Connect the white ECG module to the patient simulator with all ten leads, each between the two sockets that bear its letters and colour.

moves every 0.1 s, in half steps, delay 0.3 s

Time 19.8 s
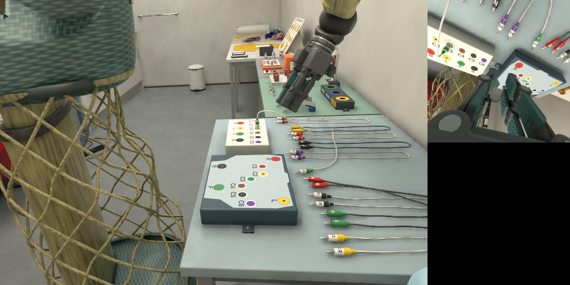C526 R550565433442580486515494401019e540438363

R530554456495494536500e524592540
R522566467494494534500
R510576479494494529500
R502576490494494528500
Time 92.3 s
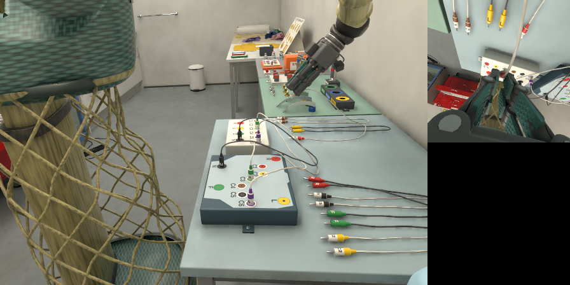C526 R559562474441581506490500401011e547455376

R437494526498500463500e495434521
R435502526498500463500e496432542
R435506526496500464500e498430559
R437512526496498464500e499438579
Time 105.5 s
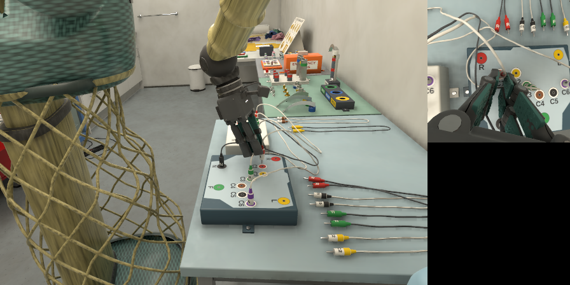C526 R520584412531594485457500410011e528448336

R499510503
R498510501
R500512500
R500514500
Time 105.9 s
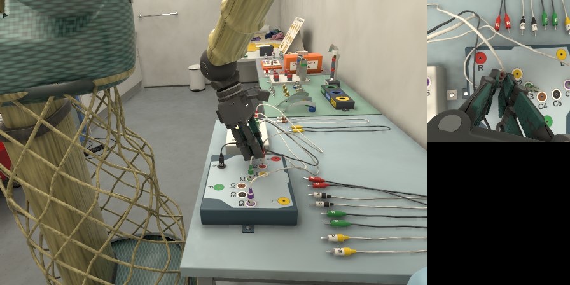C526 R520587412532593485457500410011e529451337

R500514500
R500516500
R500520500
R500522500
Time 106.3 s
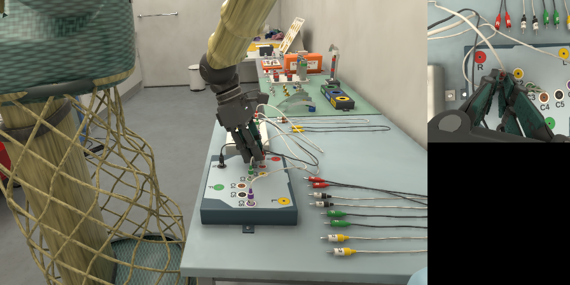C526 R519588412533593484457500410011e529452338

R500524500
R500522500
R500498500501500502500
R500496500501500502500
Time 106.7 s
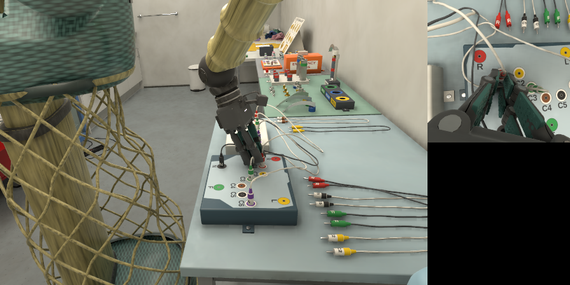C526 R519590412534593484457500410012e530454338

hold
R501498502
hold
hold
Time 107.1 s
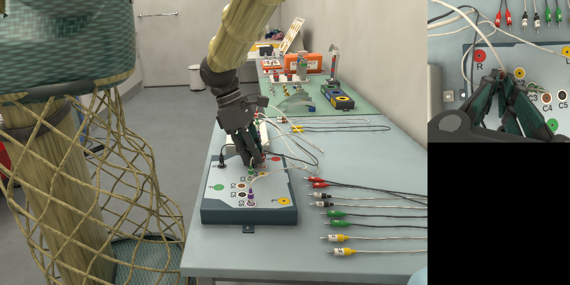C526 R519590412532593485457500410011e530454338

R500498500501500502510
R500498500501500502508
hold
hold
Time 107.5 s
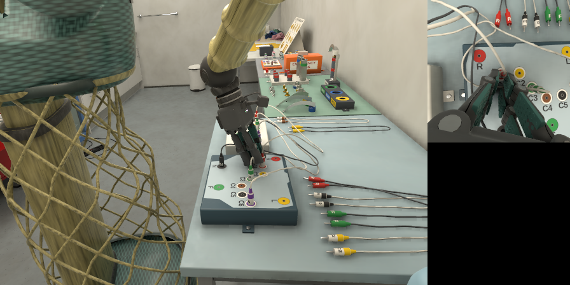C526 R519590412532594485457500410012e530453338

R501494502
R503478501502498504500
R504456500504498509500
R504434500507500514500
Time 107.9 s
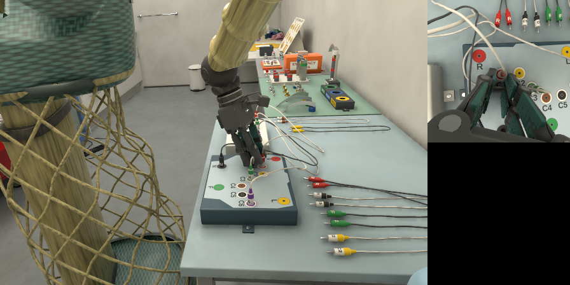C526 R519589412531594485457500410019e529453337

R508418498507500519500e448420452
R516412497510498524500e427430429
R522420496512496530500e431428445
R532442493514496533500e454426478
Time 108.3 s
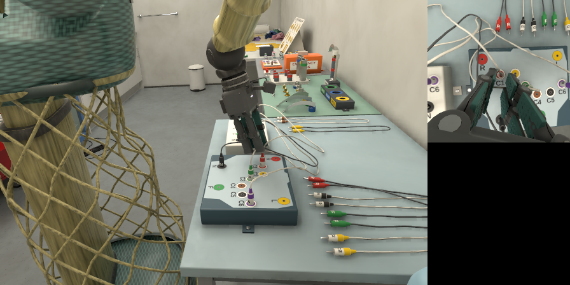C526 R521576412522597490458500409019e521439330

R541464493513498536500e472446494
R547482492513498536500e486482494
R548496490513498536500e496512491
R552504488513498536500e506532490
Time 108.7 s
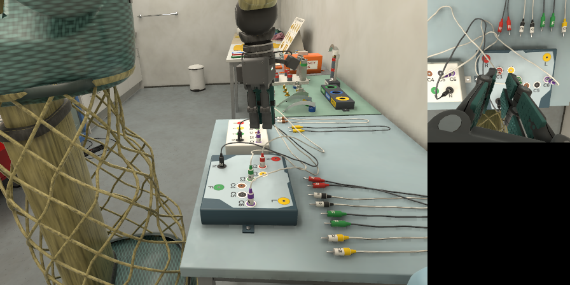C526 R528563410499600500460500408019e510425322

R552508488513498536500e513544494
R551508490514496533500e519550502
R549508491514496533500
R549508491514498533500
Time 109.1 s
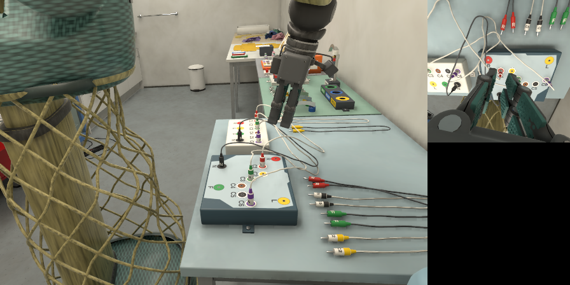C526 R539563407472596510462498408019e511431320

R550510489515498535500
R550514489515496535500
R547520492512496534500e544560539
R541528493512498534500
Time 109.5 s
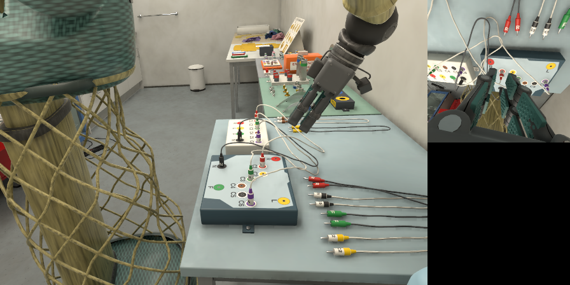C526 R550565404448583519464499407019e517441324

R536538491512498534500
R531550491512498534500
R524562495512496534500
R513572498511496530500e538600564
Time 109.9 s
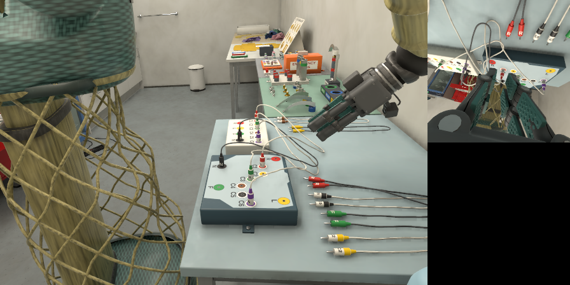C526 R559571402428565525467500406019e527455334

R504574500509498527500e526598557
R497564499505498520500e516582546
R496548500504498513500
R496530502502500508500
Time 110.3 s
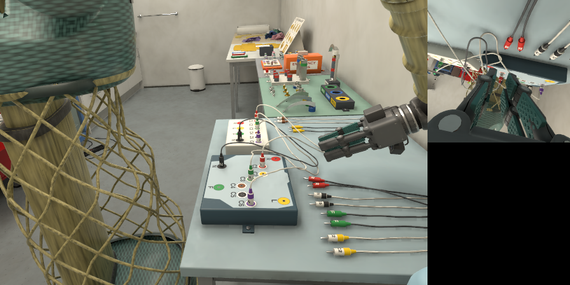C526 R563586401414543529469500405019e535476347

R498516501500500504500
R500506500
hold
hold
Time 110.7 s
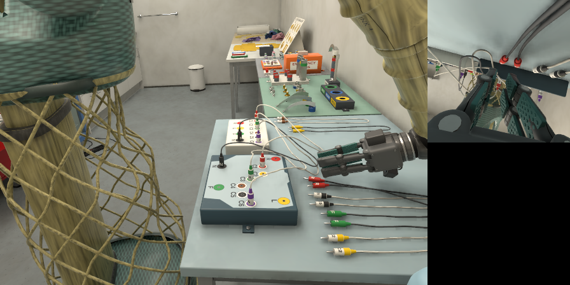C526 R563593401411535529469500405019e537486353

R497498499496502500500
R495498498490504503500
R493498499484508503500
R491498500478510504500
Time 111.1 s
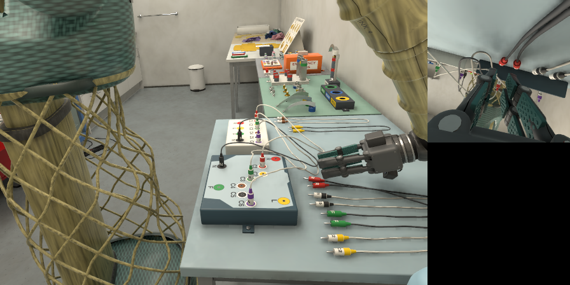C526 R563593401411536529469499405019e537486353

R490496498474512506500
R487498497474514506500
R487498497471516505500
R489498496471514505500
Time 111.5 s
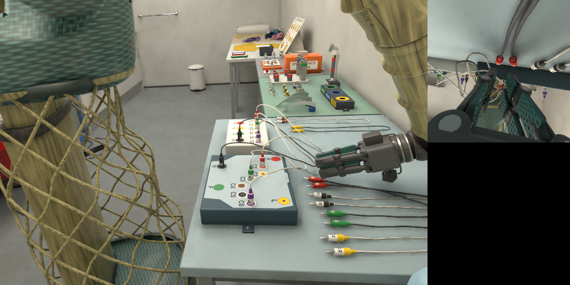C526 R561593400412537530462483409019e537483352

R490498498474512506500e499486494
R490500498476512505500e498490492
R495504498481510503500
R495510498487506502500
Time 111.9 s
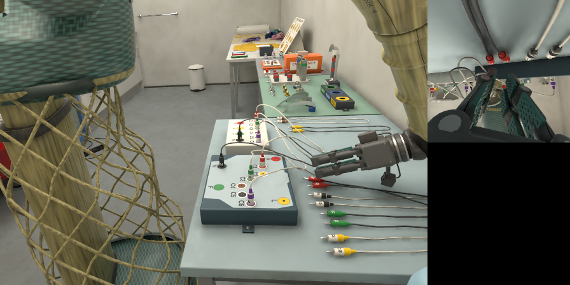C526 R558593399413539531454463419019e537479351

R496512500
R498512501498502501500
R501510502
R500508500
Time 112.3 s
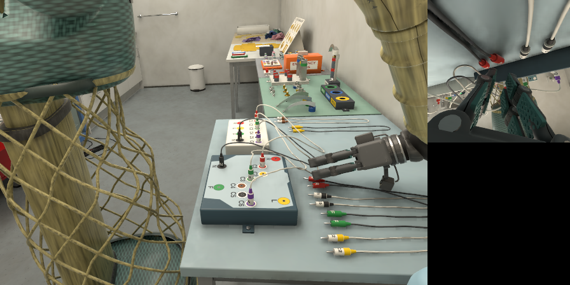C526 R557595399414541531451454426019e537478350

R501504502
R499502503
R500500504
R501500506
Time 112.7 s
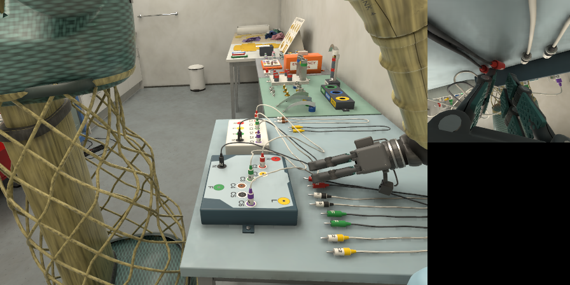C526 R557597399414540532451454426019e537480351

R502500508
R503500510
R504500513
R506500517
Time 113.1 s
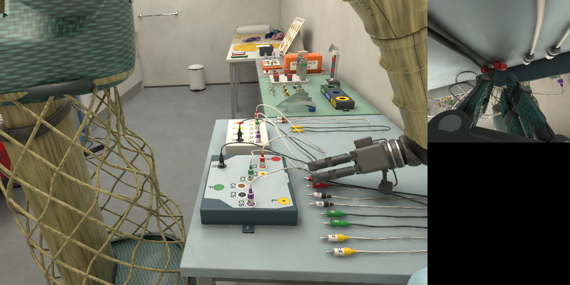C526 R558597400414540532451454426019e537480352

R504498513
R500494504
R496484497500498500500
R497474495504498498500
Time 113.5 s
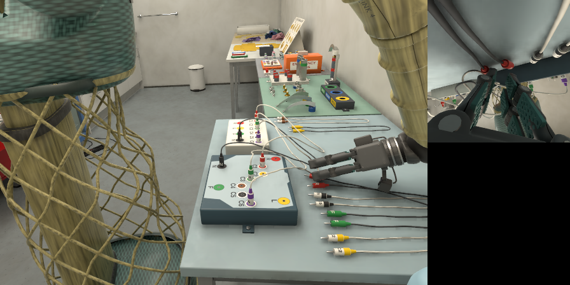C526 R559597403414540532451454426019e538480354

R504476498512496496500
R506488499520492495500
R509498500524488495500e496522496
R512500501529488495500
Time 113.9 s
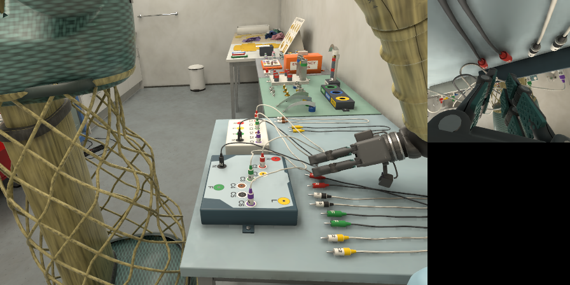C526 R559593402414540532452458423019e537477352

R512502501528488493500
R510502502528488493500
R508502503526490494500
R508500503524490495500
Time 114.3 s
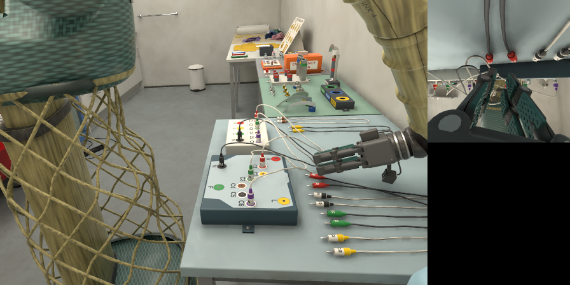C526 R561593402413538532457476413019e537482352

R507502501520492495500
R506502499513494496500
R503500501510496497500
hold
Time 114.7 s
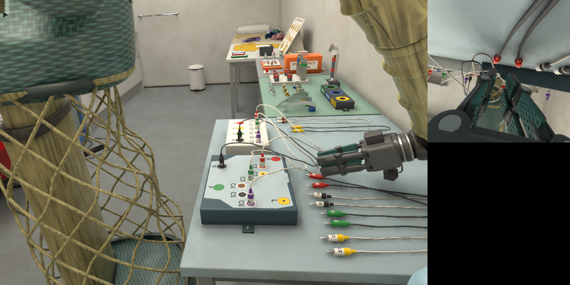C526 R563593402413536532463495407019e537485353

hold
R500500500
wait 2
R496502506500502500500
R494506510500506500500
R491514513500510500500
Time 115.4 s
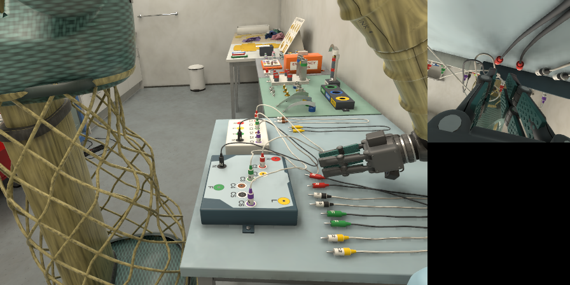C526 R564594402412536533465499406019e537486353

R488518517500514500500
R491522513500510500500
R496520506
R500514504500502500500
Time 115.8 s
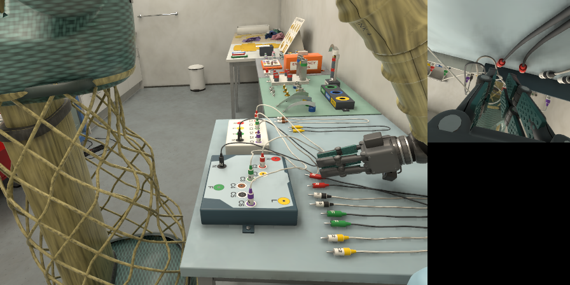C526 R563596404414536537460499408019e535488351

R499506503
hold
hold
R500500500500500500481
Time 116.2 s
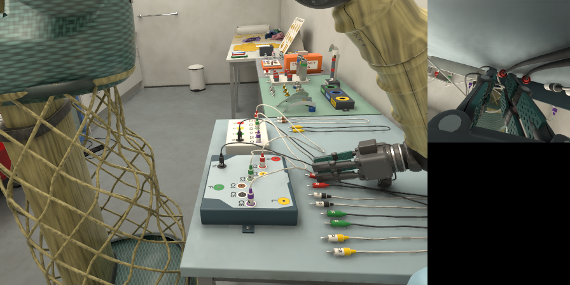C526 R562600406416535540457499410019e535490352

hold
hold
hold
R505494497e498502496
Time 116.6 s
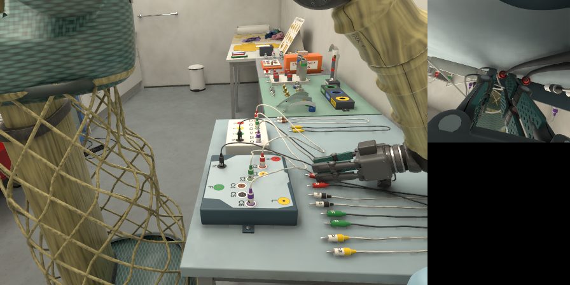C526 R562600406416535541456499410011e535490352

R517484494e498498496
R524464490500500496500
R522438489496498488500
R513416494491496482500
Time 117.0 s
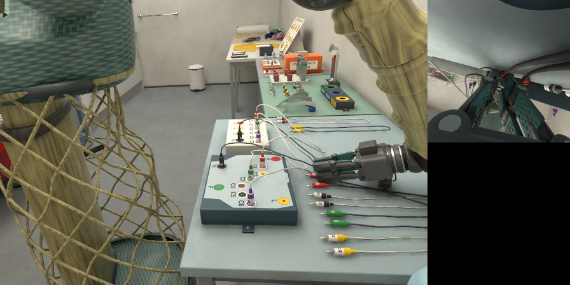C526 R563599405416535541456499410011e535490352

R500402500489494477500e482394446
R491396504489492474500e474392442
R488394508489492472500e466388445
R481404520488492470500e468394458
